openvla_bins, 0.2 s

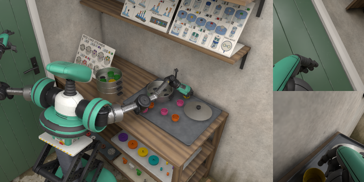R 386 20 1904, 25 51 82, 91 18 -39, 41, tips 15 9 125, 15 85 125, 7 44 74, -10 40 66, -21 39 59. L -773 -309 1564, 9 0 100, 20 98 -2, 96, tips 15 12 123, 21 -106 124, 4 -106 125, -13 -107 122, -28 -104 102. Base. Camera 2052, 0 -78 -63

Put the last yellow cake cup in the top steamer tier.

128 134 132 128 128 128 108 128 128 128 128 128 128 128 128 128 128 128 128 128 128 128 128 128 128 128 128 128 255 128 128 128 128 128 128 128 128 128 128 128 128 128 128 128 128 128 128
